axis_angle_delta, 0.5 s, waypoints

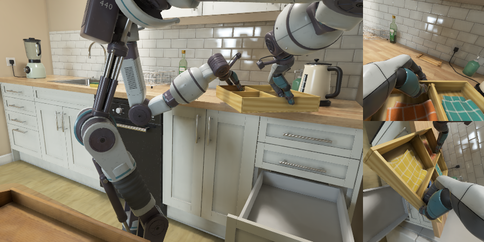R 559 -269 988, 41 -33 -85, 45 88 -12, 1, tips 21 47 153, 28 67 155, 6 68 153. L 647 111 988, 73 -13 -67, -28 -95 -12, 0, tips 22 -50 152, 31 -71 154, 6 -71 154. Base. Camera -232 -866 1128, 46 85 -25, 88 -47 3

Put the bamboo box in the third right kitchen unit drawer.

right position: -1.5 -5.6 0.2; rotation: -0.15 0.00 -0.99 3.0; gripper: 0.0; thumb: 0.1 3.0 -1.3; index: 0.1 -1.9 -0.8; middle: 0.0 -0.5 -0.2
left position: 0.2 -6.0 0.2; rotation: -0.02 0.02 -1.00 2.8; thumb: 0.3 -2.3 -0.9; index: -0.1 1.8 -0.8; middle: 0.1 1.0 -0.5
base: 0.0 0.0 0.0
